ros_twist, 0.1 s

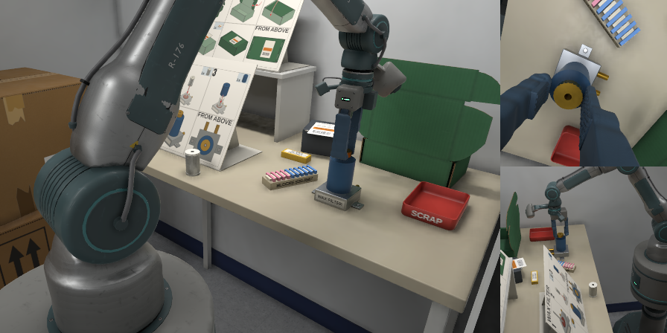R 584 -107 122, -1 0 -100, 99 11 -1, 42. Camera -201 -416 432, 74 54 -41, 60 -80 3

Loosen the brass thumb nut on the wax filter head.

twist: {linear: {x: -0.012, y: -0.039, z: 0.000}, angular: {x: 0.00, y: -0.02, z: -2.24}}
gripper: {position: 0.042}
